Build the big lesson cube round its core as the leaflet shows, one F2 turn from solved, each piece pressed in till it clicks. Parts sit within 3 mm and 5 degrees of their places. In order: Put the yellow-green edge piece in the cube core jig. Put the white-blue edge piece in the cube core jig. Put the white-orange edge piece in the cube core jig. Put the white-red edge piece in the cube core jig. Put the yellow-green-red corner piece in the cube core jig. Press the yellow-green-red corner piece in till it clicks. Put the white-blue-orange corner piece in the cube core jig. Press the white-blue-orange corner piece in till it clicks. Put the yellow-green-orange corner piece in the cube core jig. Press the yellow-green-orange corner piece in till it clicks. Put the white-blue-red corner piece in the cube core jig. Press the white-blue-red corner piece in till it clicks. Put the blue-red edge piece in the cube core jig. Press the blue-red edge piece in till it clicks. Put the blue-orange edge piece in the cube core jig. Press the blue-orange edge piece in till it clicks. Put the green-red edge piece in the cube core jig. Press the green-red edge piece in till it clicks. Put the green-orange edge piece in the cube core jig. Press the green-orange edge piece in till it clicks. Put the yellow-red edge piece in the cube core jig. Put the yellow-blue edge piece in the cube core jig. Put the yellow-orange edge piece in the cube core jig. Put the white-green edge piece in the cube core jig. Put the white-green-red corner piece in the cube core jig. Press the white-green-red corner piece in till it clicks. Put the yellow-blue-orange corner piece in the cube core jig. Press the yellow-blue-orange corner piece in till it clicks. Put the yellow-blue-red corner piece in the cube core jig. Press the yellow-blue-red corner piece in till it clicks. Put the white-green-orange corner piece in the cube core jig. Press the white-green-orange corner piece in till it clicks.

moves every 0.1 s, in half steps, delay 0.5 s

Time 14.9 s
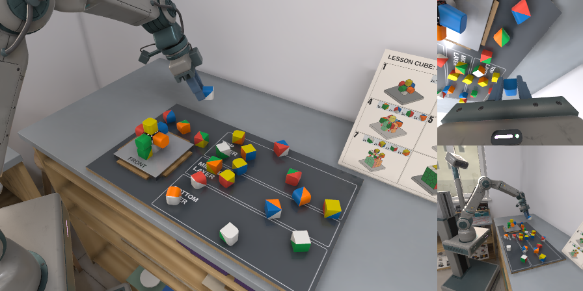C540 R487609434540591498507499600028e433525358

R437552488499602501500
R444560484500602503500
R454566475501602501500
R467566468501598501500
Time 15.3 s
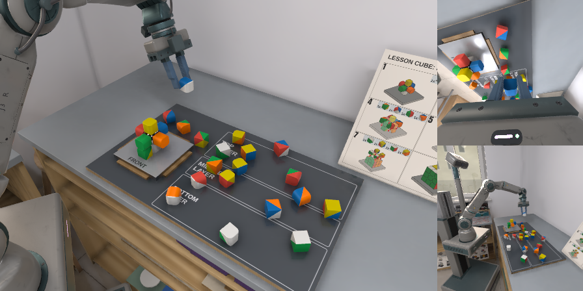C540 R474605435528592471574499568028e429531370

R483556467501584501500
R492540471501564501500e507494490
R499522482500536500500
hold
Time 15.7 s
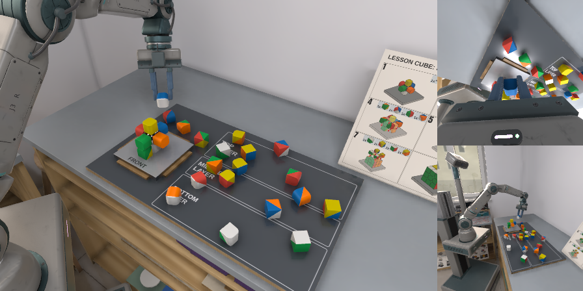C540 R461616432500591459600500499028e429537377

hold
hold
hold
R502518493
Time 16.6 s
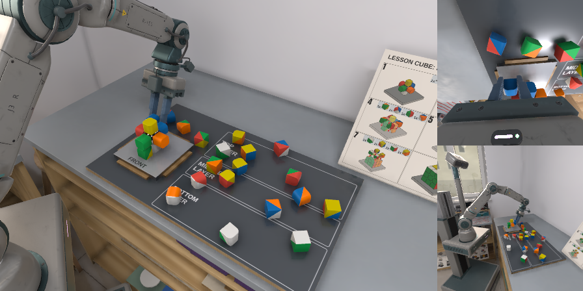C540 R457627426478591466584500445028e431537375

R526502475
R523500475
R512500478
R499500482
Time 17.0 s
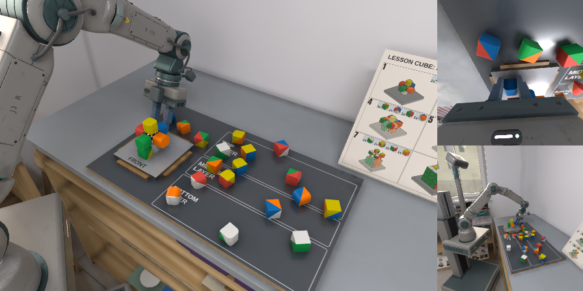C540 R459633423478591466584500445028e433538376

R492500486
R489500483
R489502483
R491502484
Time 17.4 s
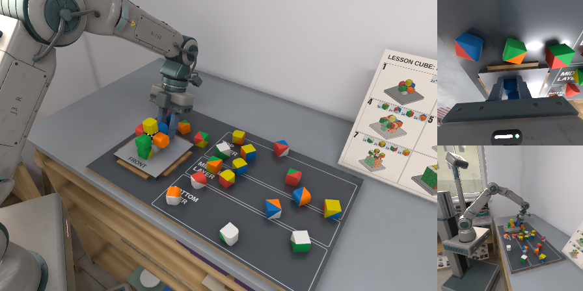C540 R463634419478591466584500445028e435537374

R497500494
R503500503
R505498506
hold
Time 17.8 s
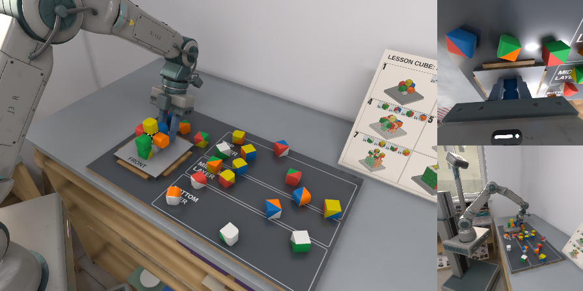C540 R464634416479592467584500445028e434535372

hold
R504498504500500500510
hold
hold
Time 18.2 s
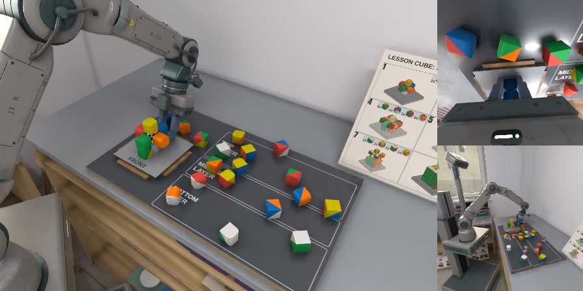C540 R464634416478592466584500446028e435536373

R500500503
hold
hold
hold
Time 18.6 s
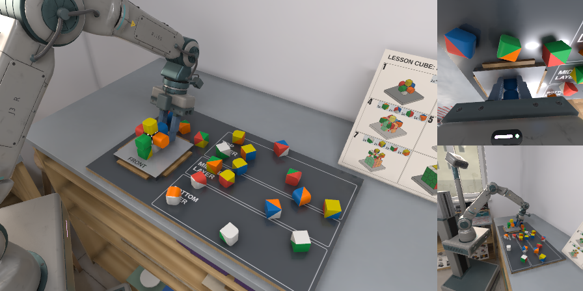C540 R464634416478591466584500445028e435536373

R510480513500498500500
R520458525500496500500
R531440521500490500500
R538432503500484500500
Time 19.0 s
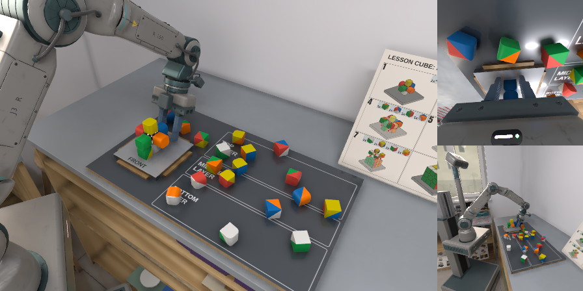C540 R464634417478591466584500445038e435537373

R536438466500480500500
R529452426500478500500
R520472396500478500500
R512490382500480500500
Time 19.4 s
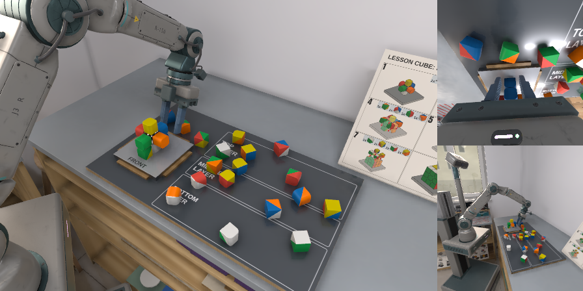C540 R467628420479591465585500447038e436537374

R507506379500480500500
R504514381499480499500
R499528385499478499500
R499540394499478501500
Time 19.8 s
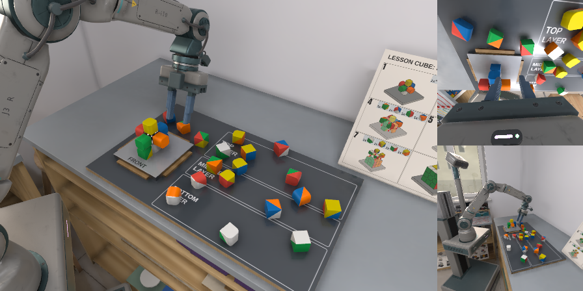C540 R474617411484591463592500461038e435533368

R498546422499482501500
R500544453500486500500
R499528479499490499500
hold
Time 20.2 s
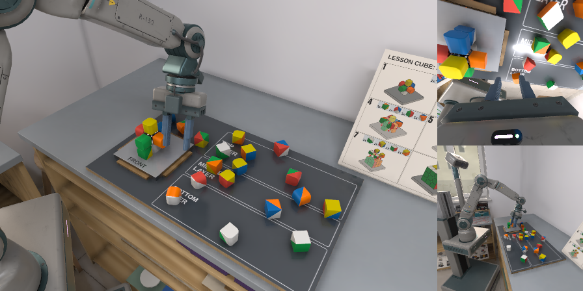C540 R476618388489592461596500473038e430522353

R499500501500500500500
hold
hold
R501512501500498500500
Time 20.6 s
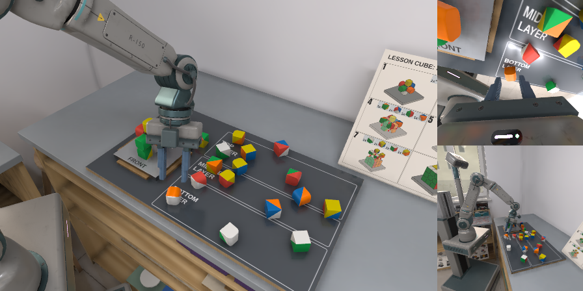C540 R475628370494591460599500487038e429519346

R501524501
R501534501500498500500
R500538500
R500530500
R500516500
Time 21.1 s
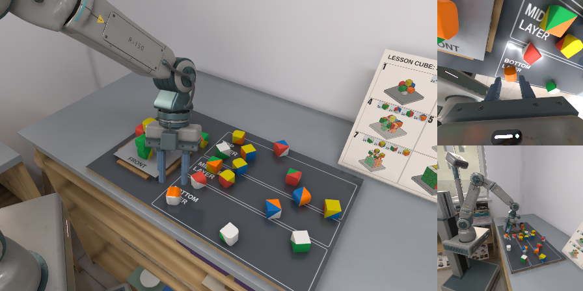C540 R475628370495591460599500488038e429519346

R501506501
hold
R500500500
R499500499500500500461
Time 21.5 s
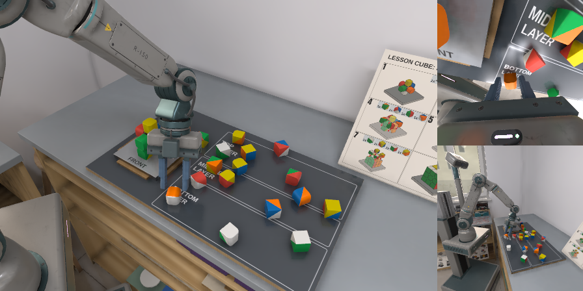C540 R476634370495591460599500489038e431521349

hold
R500500500
hold
hold
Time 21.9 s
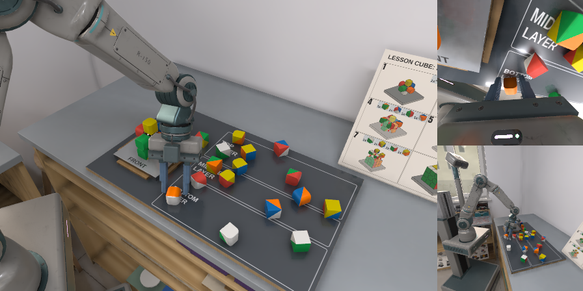C540 R476637371496591460599500489038e432522351

hold
R500470500500506500500
R500438503500516500500
R501412510500546500500
R505406523500578500500
R514414544501596501500
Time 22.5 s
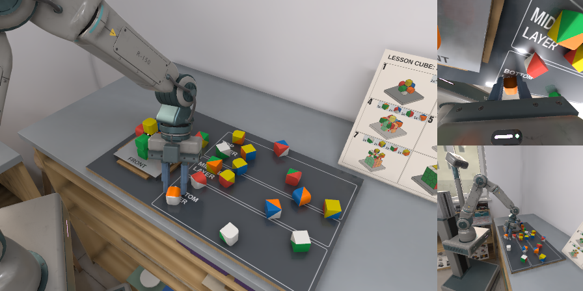C540 R476637371496591460599500489028e432522351

R521430563501598501500
R526458580500598503500e533526535
R527482590500600503500
R523510594501600501500
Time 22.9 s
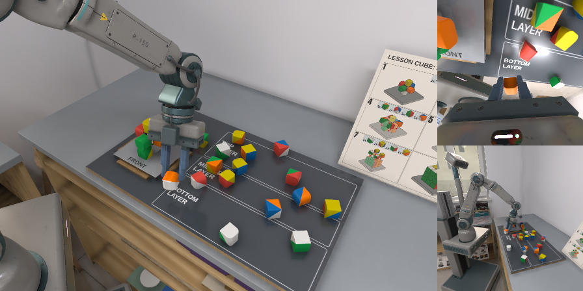C540 R476623372487591462594500466028e429519347

R514532588501598499500
R498554576501598499500
R483566560503596500500
R472560535503582500500
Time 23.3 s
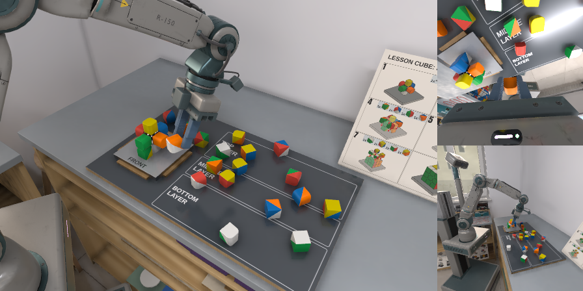C540 R479611384467591477557500418028e434522349

R471546513500562500500
R480528502500536500500
hold
hold
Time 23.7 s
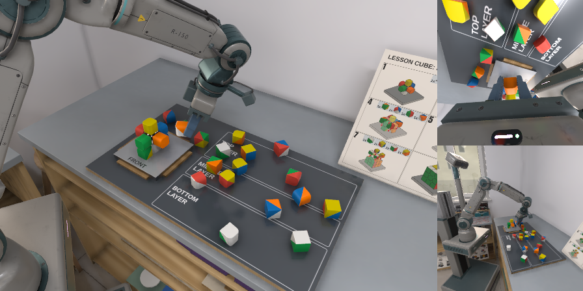C540 R481618404460591508480499402028e438527356

hold
R492516500
R483530497
R482534495
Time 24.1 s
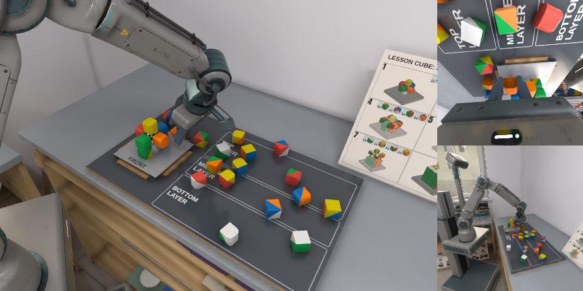C540 R476626407466591522446500416028e434525355

R486526491
R484516483
R478506477
R475500474
